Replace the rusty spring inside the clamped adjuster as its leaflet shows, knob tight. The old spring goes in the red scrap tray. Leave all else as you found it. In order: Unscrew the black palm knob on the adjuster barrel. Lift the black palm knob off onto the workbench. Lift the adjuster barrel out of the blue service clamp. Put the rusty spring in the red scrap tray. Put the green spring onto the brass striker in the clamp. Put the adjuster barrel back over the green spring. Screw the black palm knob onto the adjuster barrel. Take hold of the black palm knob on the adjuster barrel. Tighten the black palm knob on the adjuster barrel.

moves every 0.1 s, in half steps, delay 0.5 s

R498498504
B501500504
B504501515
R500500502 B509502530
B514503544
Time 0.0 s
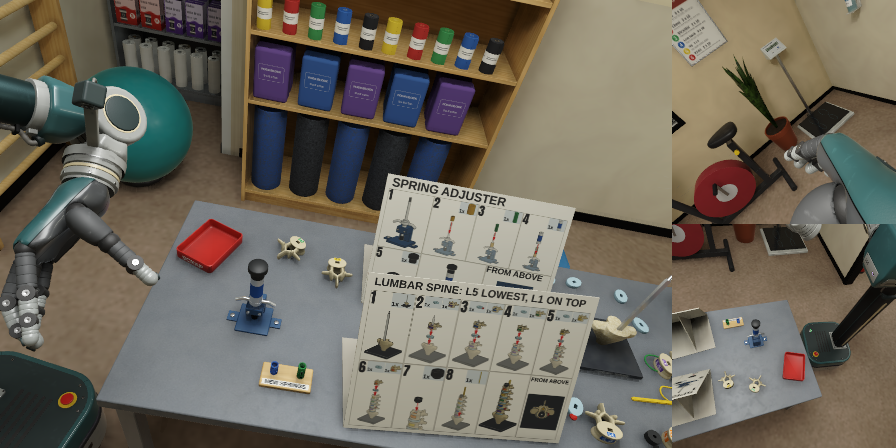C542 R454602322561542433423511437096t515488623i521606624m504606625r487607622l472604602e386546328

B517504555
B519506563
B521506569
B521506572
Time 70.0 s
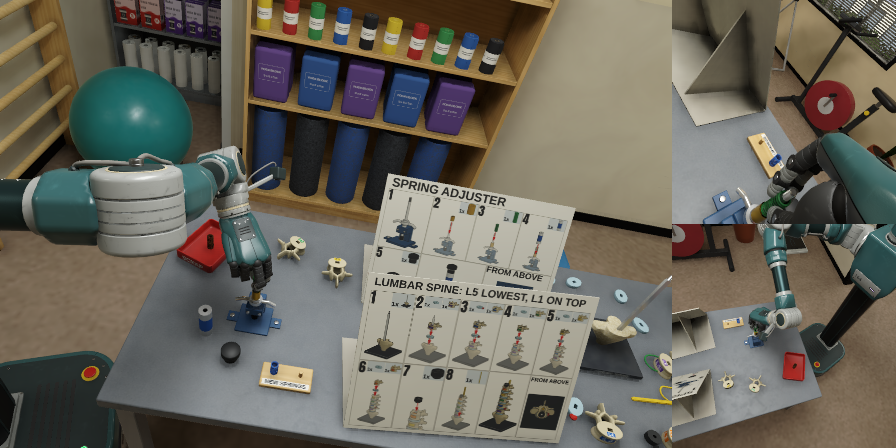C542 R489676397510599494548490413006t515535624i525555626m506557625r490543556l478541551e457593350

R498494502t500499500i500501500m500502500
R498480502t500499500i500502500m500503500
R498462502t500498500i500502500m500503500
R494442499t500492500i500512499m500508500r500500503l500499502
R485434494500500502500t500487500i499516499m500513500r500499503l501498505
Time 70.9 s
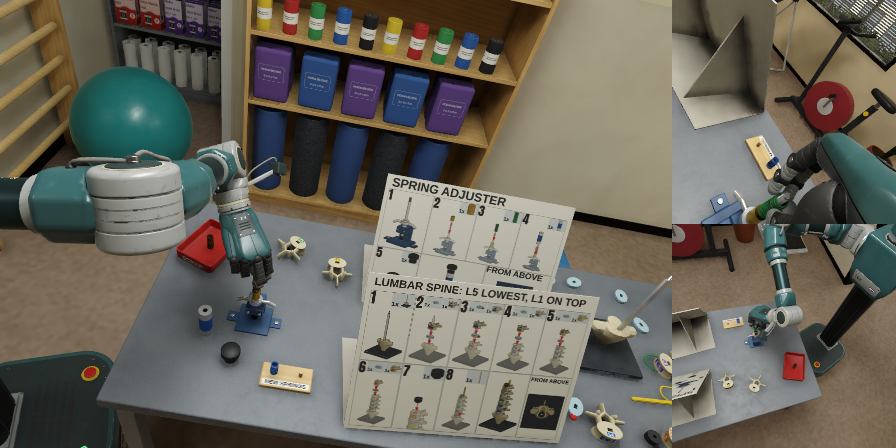C542 R489670397510599494548490413014t514531624i525559626m506561625r490543556l478541551e456589348

R446568477503502508500r500500502e504528482
R458566483503502506500r500500502l500500502
R471550490503500504500
R481534494501500504500r500499501
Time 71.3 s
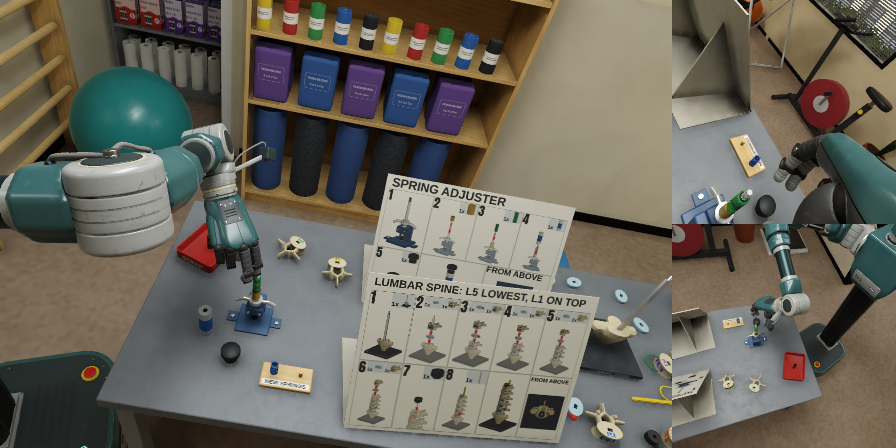C542 R479665392506600496548494412039t515520624i524574625m506573625r490541562l479539556e455588341

R490516497r500499501
hold
hold
hold
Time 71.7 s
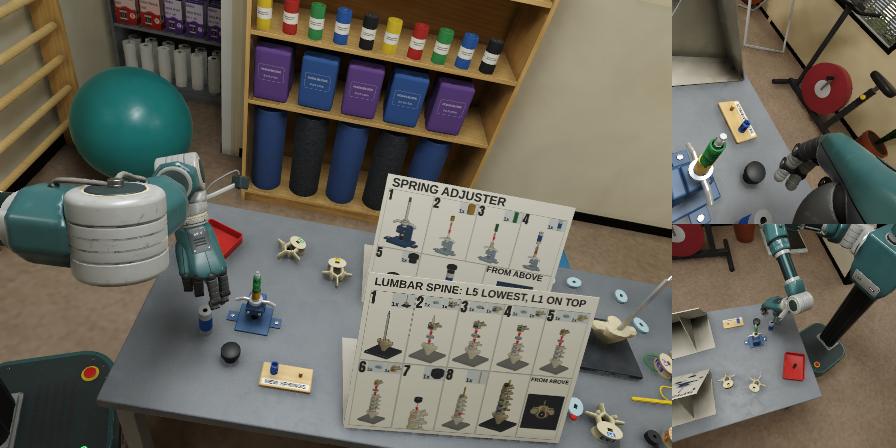C542 R468680387501600499547499412039t515520624i524574625m506574625r490541565l478539559e456594338

hold
R498512502
R498526502
R496538501
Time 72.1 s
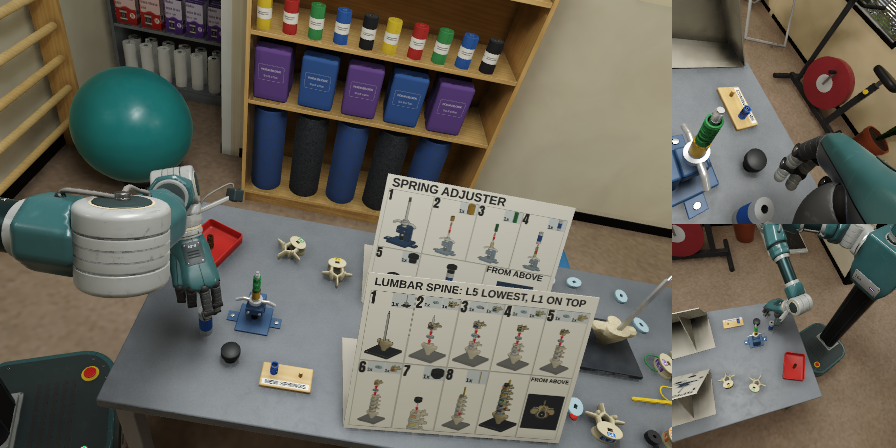C542 R467683387500600500547500412039t515520624i524574625m506574625r490540566l478539559e456596338

R496542501
R498536502
R498526502
R498512502
hold
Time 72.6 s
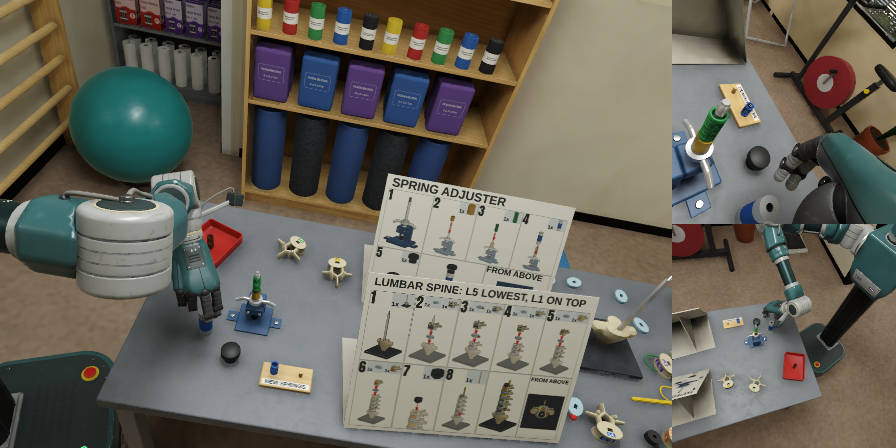C542 R466688387500600500547500412039t515520624i524574625m506574625r490540566l478539559e457599340

hold
Rt500502500i500497500m500498500
Rt500505500i500495500m500495500
Ri500495500
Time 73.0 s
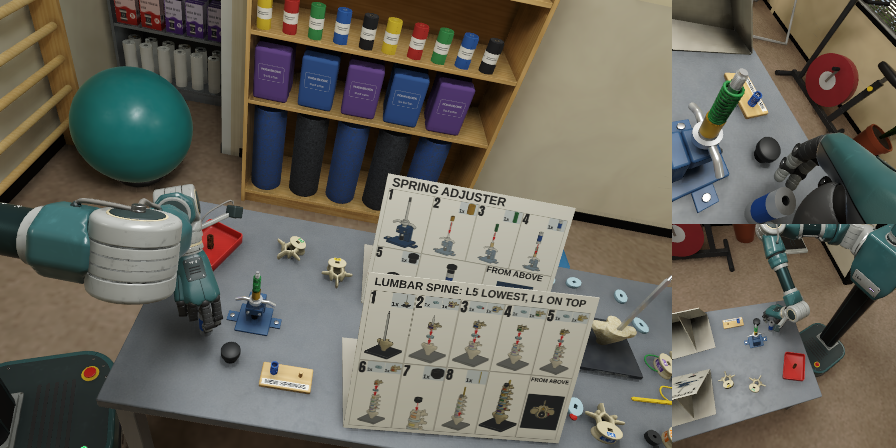C542 R467694387500600500547500412039t515520624i524574625m506574625r490540566l478539559e457603341

Rt500504500i500495500m500495500
Rt500503500i500495500m500495500
Rt500503500i500495500m500495500
Rt500503500i500495500m500495500
Rt499504500i500495500m500495500
Rt499499500i500495500m501500500
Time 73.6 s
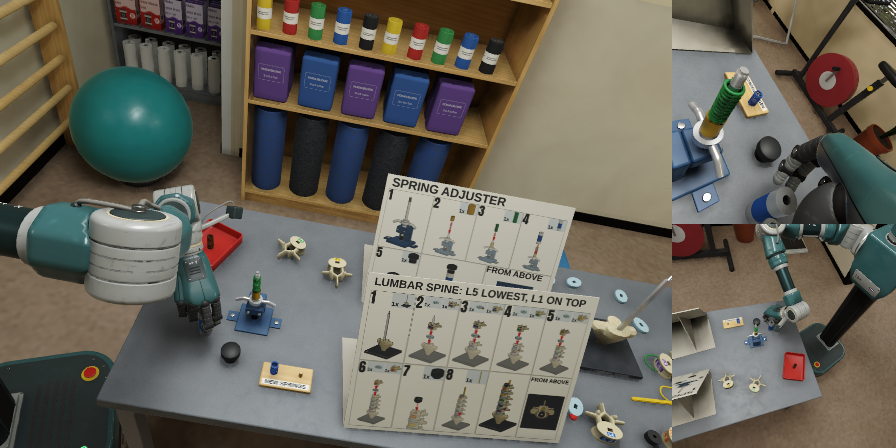C542 R467694387500600500547500412030t515524624i524569625m506569625r490540566l478539559e457602341

Rt500504499i500498499m500498499
Rt501513497i499496498m500495498r500500498l501500498
Rt502517496i499495498m499493497r500500497
R498496502t502515496i499494498r500500497l501501497
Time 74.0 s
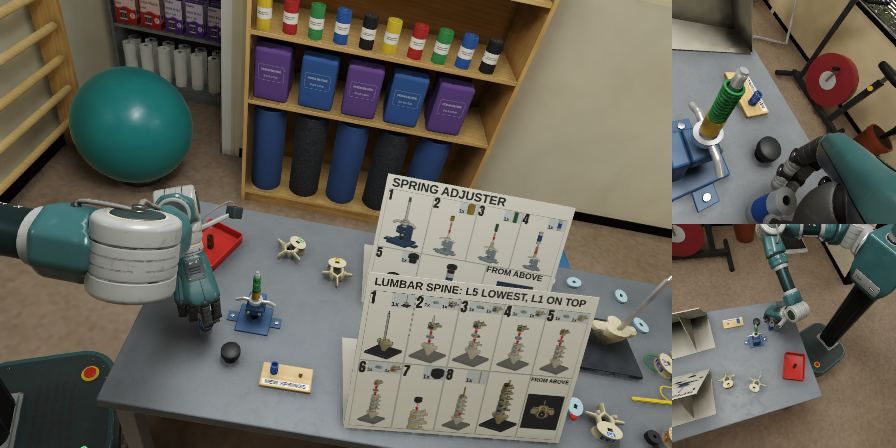C542 R467694387500600500547500412022t516527624i524563626m506564625r490540566l478539559e457602341

R498480502i499493498m500491497r500500497
R498458502t501514496r500500497l501500498
R502434502r500500497l500500498
R507416505
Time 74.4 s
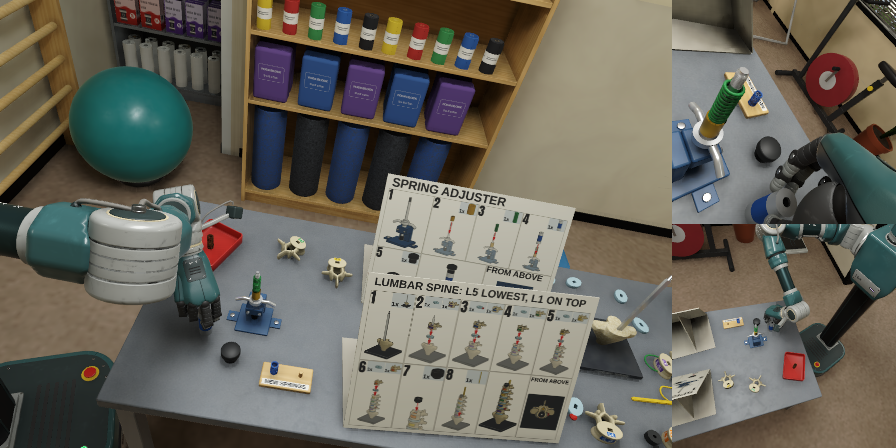C542 R467694387500600500547500412019t515528624i524561625m506563625r490540565l479539558e457602341

R515406508r500501497l500500498
R519402510500498500500
R523400511r500501498l500501498e483444490
R529404514e484446496
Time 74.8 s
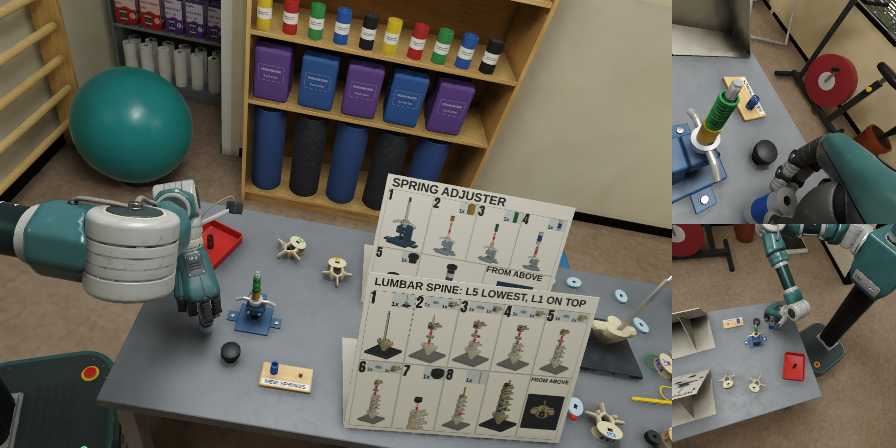C542 R467688387500600500547500412018t516529624i524561625m506563626r490540561l479540555e457598339

R542412519r500501498e487454506
R555426525498498500500e487450525
R567452531t500514496r499501499l500501499e494466535
R568478533e505494539
